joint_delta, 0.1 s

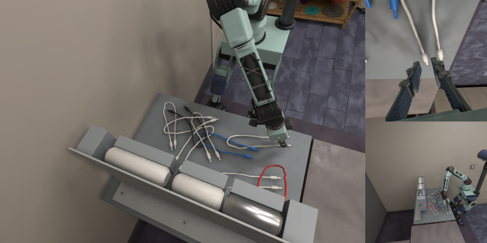R joints 7 50 38 112 -10 27 -82, 406 276 59, -14 36 -92, -93 -36 0, 26. Torso joints 356. Base. Camera 858 149 948, -38 -30 -87, -40 90 -14

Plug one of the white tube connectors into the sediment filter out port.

R483530483494486472498500 B500500500
